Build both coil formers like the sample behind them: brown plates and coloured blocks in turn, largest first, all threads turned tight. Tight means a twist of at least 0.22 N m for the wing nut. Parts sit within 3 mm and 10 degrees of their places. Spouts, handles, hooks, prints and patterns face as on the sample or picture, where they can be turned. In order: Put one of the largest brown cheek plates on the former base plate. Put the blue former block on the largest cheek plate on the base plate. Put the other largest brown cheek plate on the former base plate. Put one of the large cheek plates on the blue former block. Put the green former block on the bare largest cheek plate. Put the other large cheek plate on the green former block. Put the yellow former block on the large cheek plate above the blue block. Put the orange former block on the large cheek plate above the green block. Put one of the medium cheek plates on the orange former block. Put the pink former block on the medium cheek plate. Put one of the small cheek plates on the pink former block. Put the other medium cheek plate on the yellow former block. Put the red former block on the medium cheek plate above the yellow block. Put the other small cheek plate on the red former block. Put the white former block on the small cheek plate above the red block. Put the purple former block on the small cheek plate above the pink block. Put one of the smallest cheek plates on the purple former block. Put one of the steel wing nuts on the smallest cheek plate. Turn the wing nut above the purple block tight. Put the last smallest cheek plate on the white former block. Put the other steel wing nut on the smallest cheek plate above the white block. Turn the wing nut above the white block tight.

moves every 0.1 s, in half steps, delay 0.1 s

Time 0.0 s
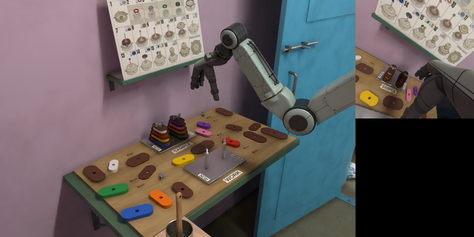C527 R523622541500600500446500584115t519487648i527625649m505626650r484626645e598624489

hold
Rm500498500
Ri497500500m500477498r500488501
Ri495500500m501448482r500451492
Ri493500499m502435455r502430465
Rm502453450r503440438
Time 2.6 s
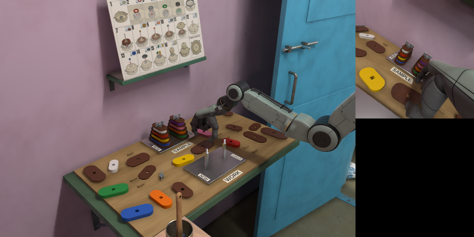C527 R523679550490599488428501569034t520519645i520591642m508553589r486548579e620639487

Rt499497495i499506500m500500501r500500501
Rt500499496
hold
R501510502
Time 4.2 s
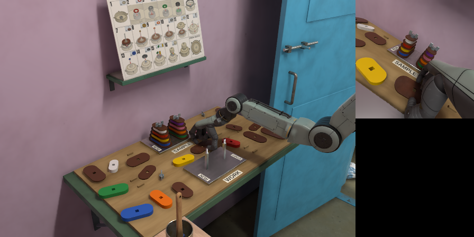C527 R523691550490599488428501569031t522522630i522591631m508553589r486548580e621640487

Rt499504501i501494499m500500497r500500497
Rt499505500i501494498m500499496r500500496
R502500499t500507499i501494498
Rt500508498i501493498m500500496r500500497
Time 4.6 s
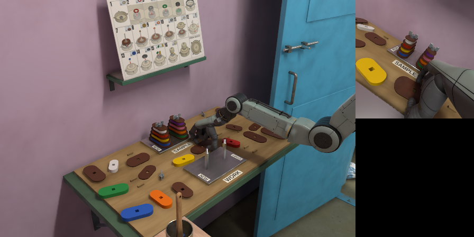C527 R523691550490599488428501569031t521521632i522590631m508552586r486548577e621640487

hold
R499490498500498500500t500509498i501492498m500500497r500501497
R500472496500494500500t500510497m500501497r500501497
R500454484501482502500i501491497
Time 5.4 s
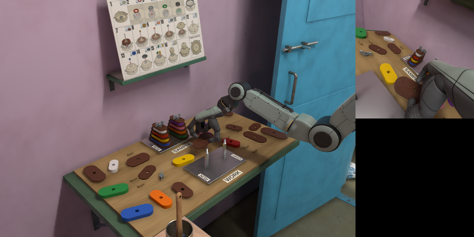C527 R523678543493599487413501549031t521521632i522590631m508553580r486550571e621639487

R499448443497442499500t501514497i502488496m500500498r500501498
R499450443496442498500
R499452443499442498500t501515496i502487496m500501498
R498454441499440498500
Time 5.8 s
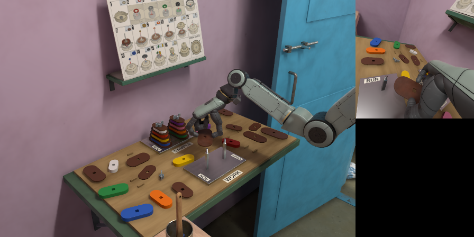C527 R523666529501599486400501502031t522521632i522590631m508553578r486551569e618637490

R500458440497440499500
R500464440497442499500t500516496i501486496m500500499r500500499
R499474443499444498500
R498488450499450498500
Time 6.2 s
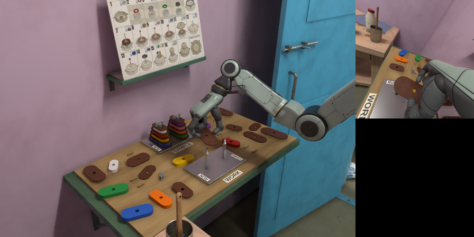C527 R524657516507599488409501459032t522521632i522590631m508554576r486551568e611632493

R500504456499456498500
R500520468499470498500
R499528482497484499500
R500524493
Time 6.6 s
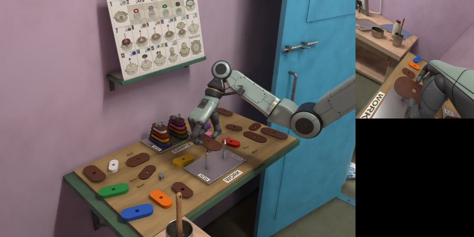C527 R524658509511599490423502437031t521522632i522590632m508554576r486551568e606629492

R502512499500498500500
hold
hold
R499504498496502498500
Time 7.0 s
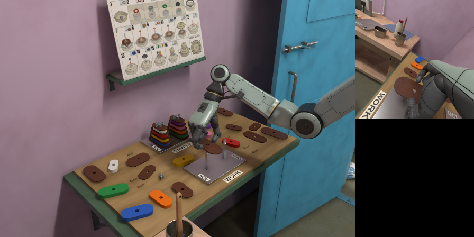C527 R524662508511599490425502434031t521522632i522590632m508554576r486551568e606629492

R499512498495502496500
R498516501
R500518500
R500524500
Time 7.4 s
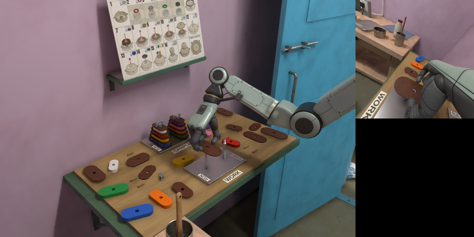C527 R523664507513598488424502435031t521522632i522590632m508554576r486551568e605629492

R500534500
R500548500
R500562500
R500568500
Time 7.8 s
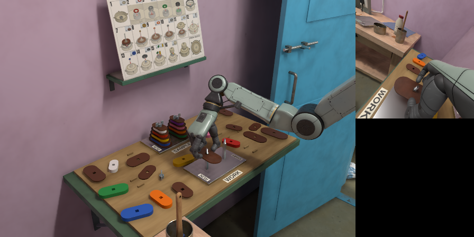C527 R524674507513598488424502435031t521522632i522590632m508554576r486551568e606630492

R502564499
R502546499
R500528500
R500514500
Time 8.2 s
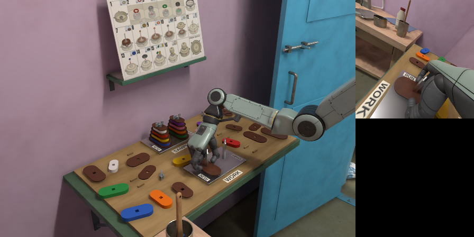C527 R524686507513598488424502435031t521522632i522590632m508554576r486551568e607631491

R500506500500500500500t501512497i501489497
R500500500t500504499i500496499
R500494500t500500501i500500501
R500490500t500499502i500501502
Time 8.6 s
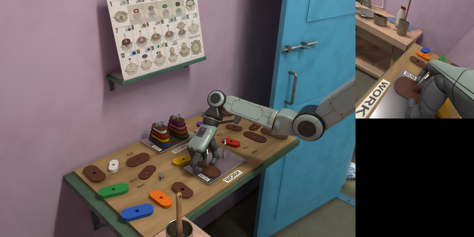C527 R523687507513598488424502435032t521522632i522590632m508554576r486551568e607631491

R500490500t499498503i499501503
Rt499497505i499503505m500499503r500499502
Rt498496506i498505507m500499507r500498506
Rt498497504m500500507r500499506
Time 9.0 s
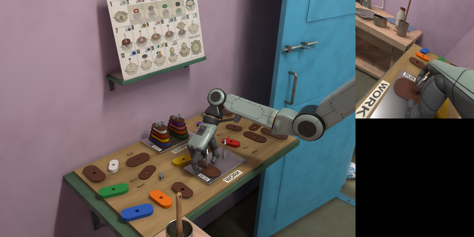C527 R523686507513598488424502435035t520519636i521593637m508553578r486551569e607631491

Rm500500507r500499507
R502496499m500499506r500499506
R502484499t501497505i500504506m500499505
R500466500t501495508i500506509m500500503
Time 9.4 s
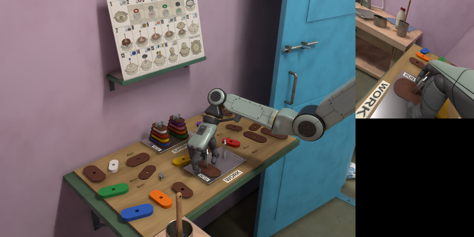C527 R524685507513598488424502435039t518517640i519596641m508552587r486549578e607631491

R498440501t497491508i501505507m500500502r500500501
R499420498t499491504i500509503r500500501
R490414492500502500500t501490502i500511501
R479416480500504500500t503488501i500513501
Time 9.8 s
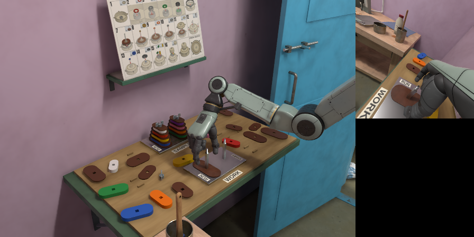C527 R523671507513598488424502435054t517506648i520607650m508552589r486548579e607630491

R460432463500506500500t504487500i500511500
R444452447500510500500t500489499i500509499
R433474437501512502500i500505499
R426488432502512503500
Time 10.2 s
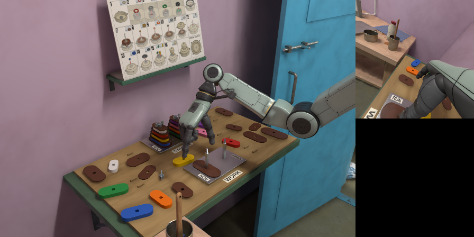C527 R513657498512599488420502440076t520492648i519622649m508552589r486548580e601627489

R426500432499512503500
R426502432500514504500
R426502432502514503500
R425502431502514503500
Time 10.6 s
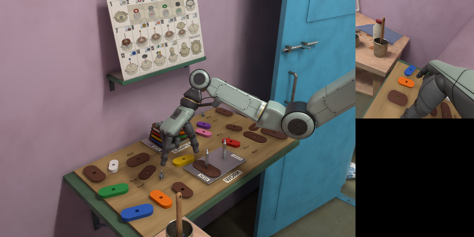C527 R497657483509599488415501448078t519490648i519622649m508552590r486548580e593623482

R425502431503514505500
R425504431503514505500
R426504432503514505500
R427502434503512505500
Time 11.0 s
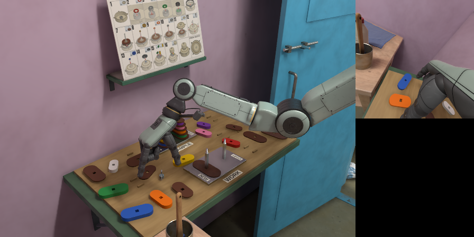C527 R480657467507599489410501457078t519490648i519622649m508552590r486548580e585617474

R434502439502512503500
R444502447502510503500
R457502462502508503500
R472500477502506503500
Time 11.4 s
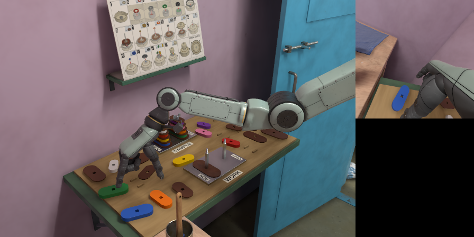C527 R466658454505599490407501464078t519490648i519622649m508552590r486548580e576608467

R487502489
hold
hold
hold
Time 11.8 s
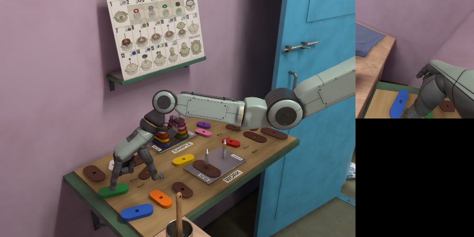C527 R463658452503599490406500466078t519490648i519622649m508552590r486548580e573604465

R500504500
R500516500e501518502
R500532500e501536502
R501546502e503546501
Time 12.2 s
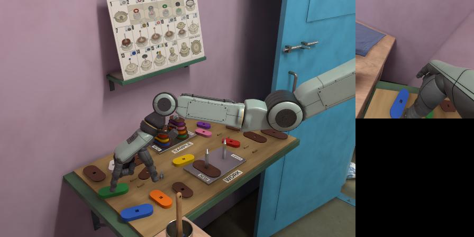C527 R463661452503599490406500466078t519490648i519622649m508552590r486548580e574606465

R500550500e501544502
R500550500e500542500
R500542500e500542500
R500540500e501544502
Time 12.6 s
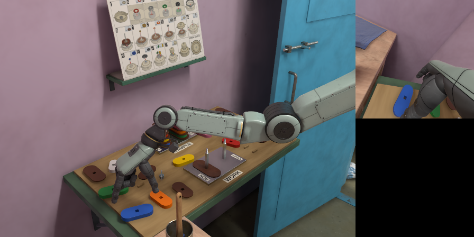C527 R463672452503599490406500466078t519490648i519622649m508552590r486548580e574616465

R500538500e500544500
R500528500e500540500
R500510500
hold
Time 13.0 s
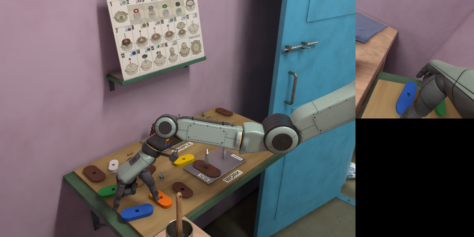C527 R463679452503599490406500466078t519490648i519622649m508552590r486548580e574625465

hold
hold
hold
R500514500
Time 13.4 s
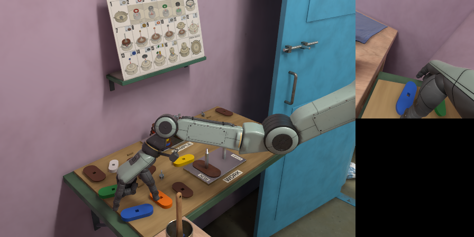C527 R463678452503599490406500466078t519490648i519622649m508552590r486548580e574626465

R502528499498500501500
R502534499
R501534502t500504501i500496501
R500526500t500508501i500492501
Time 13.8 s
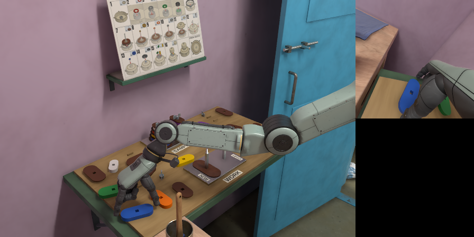C527 R463684452503599490406499466078t519490648i519622649m508552590r486548580e574626465

R500516500
Rt500502500i500495500
Rt500508502i500494502m500500499r500500499
R500504500t500517503i500485503m500500496r500500496
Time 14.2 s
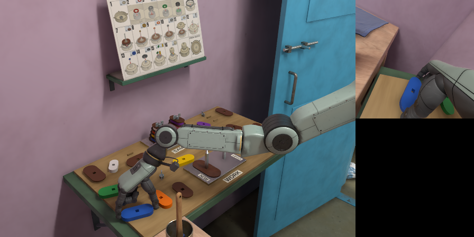C527 R463687452503599490406499466071t519494648i519616650m508552590r486548580e574626465

Rt501526503i501477503
Rm500500496r500500496
Rm500500496r500500497
Rm500500496r500500497
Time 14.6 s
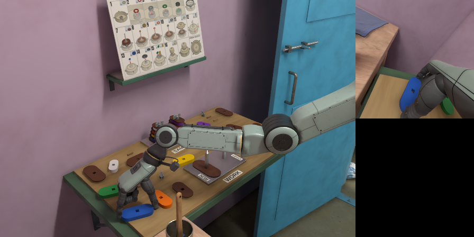C527 R463687452503599490406499466069t519495649i519615651m508552585r486549576e574626465

R500500500t500525502m500500496r500501497e502496499
R500490500m500500496r500501497e502486499
R500476500e502474499
R500462500m500500497r500501497e500464500
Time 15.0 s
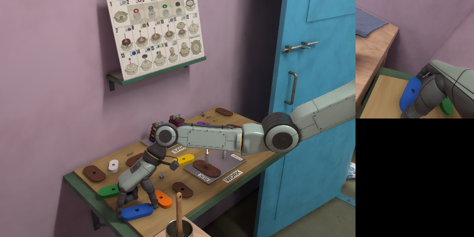C527 R463685452503599490406499466068t519496649i519615651m508552580r486550571e574624465

R501452502e500460500
R501444502t501524502m500501498r500501497e502460499
R500450500e500460500
R500458500e500460500
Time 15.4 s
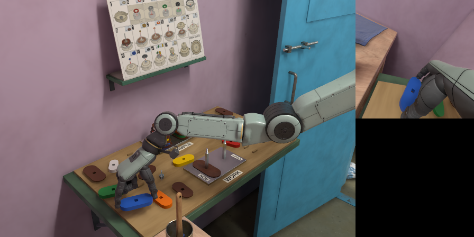C527 R463674452503599490406499466069t519496649i519615651m508553577r486551568e574616465

R502462499e500460500
R500458500e500458500
R500458500e500458500
R500460500e500458500
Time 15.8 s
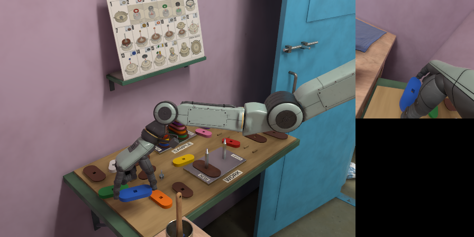C527 R463667452503599490406499466069t519496649i519615651m508553577r486551567e574607465

R500460500e500458500
R500458500e500460500
R502460499e500460500
R503458501e500458500
